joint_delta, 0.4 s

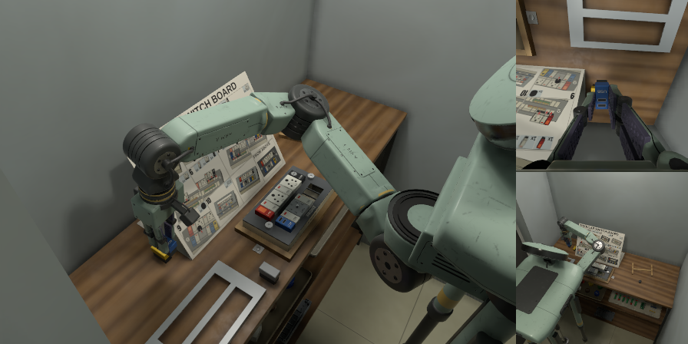R joints 27 108 -73 104 -75 100 -103, 654 221 936, 11 1 -99, -7 100 0, 21. Torso joints 561. Base. Camera 235 497 1566, 41 -60 -69, -82 -57 1

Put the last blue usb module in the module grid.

R654475565635540517505489 B500500500
